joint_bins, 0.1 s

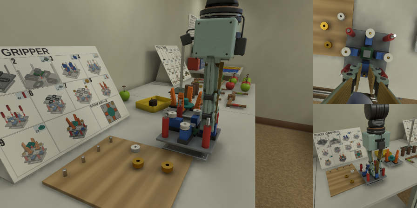R joints 29 45 116 0 20 -4, 632 -334 88, 0 0 -100, -43 -90 0, 18. Torso joints 158. Base. Camera 758 120 278, 3 -95 -31, -100 -3 2

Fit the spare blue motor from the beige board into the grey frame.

128 128 128 128 127 128 0 128 128 128 128
